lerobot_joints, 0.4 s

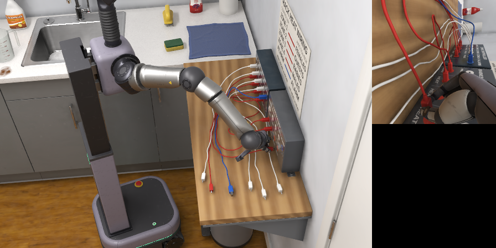R joints 121 43 -32 62 -114 69 7, 495 -503 50, 55 -16 -82, 29 96 0, 2, tips 13 29 105, 13 50 106, 6 38 53, -8 35 47. Torso joints 846. Base. Camera -174 -1566 1328, 23 70 -68, 93 -35 -5
{"j1.pos": 120.5, "j2.pos": 43.2, "j3.pos": -32.2, "j4.pos": 61.9, "j5.pos": -113.8, "j6.pos": 68.8, "j7.pos": 6.7, "grip.pos": 3, "thumb_x.pos": 12.6, "thumb_y.pos": 29.4, "thumb_z.pos": 104.6, "index_x.pos": 13.1, "index_y.pos": 50.3, "index_z.pos": 105.5, "middle_x.pos": 5.6, "middle_y.pos": 37.8, "middle_z.pos": 52.9, "ring_x.pos": -8.3, "ring_y.pos": 35.5, "ring_z.pos": 46.7, "t1.pos": 845.7, "forward.pos": 0.0, "left.pos": 0.0, "turn_left.pos": 0.0}

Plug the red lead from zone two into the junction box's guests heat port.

{"j1.pos": 117.8, "j2.pos": 43.3, "j3.pos": -30.8, "j4.pos": 57.7, "j5.pos": -113.5, "j6.pos": 69.7, "j7.pos": 9.2, "grip.pos": 0, "thumb_x.pos": 15.1, "thumb_y.pos": 46.7, "thumb_z.pos": 98.4, "index_x.pos": 16.0, "index_y.pos": 32.4, "index_z.pos": 98.5, "middle_x.pos": 5.6, "middle_y.pos": 37.8, "middle_z.pos": 52.8, "ring_x.pos": -8.3, "ring_y.pos": 35.5, "ring_z.pos": 46.6, "t1.pos": 845.7, "forward.pos": 0.1, "left.pos": 0.0, "turn_left.pos": 0.0}
